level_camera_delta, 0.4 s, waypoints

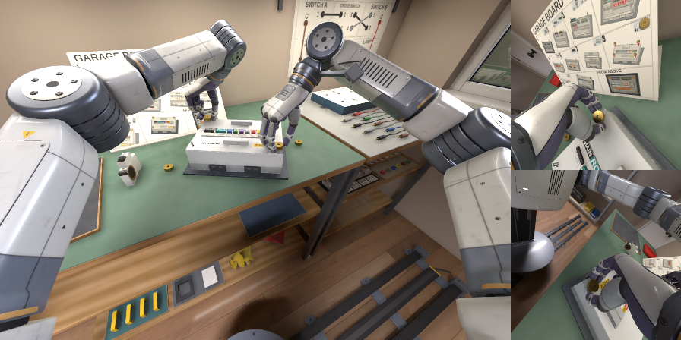R 61 240 377, -1 100 -1, -87 -1 -50, 27, tips 15 25 124, 24 68 125, 7 68 126, -9 40 66, -21 39 59. L -160 239 546, 0 100 1, 94 0 -33, 27, tips 15 -26 125, 24 -68 125, 7 -68 125, -10 -40 66, -21 -40 59. Base. Head -2 41. Camera 336, 0 66 75, 100 0 0

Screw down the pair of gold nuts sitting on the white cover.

R500499499501499499498t500502500i499498500m500497500r500500500l500500500 L500501499499499500498t500497500i500502500m500502500r500500500l499500500 B500500500
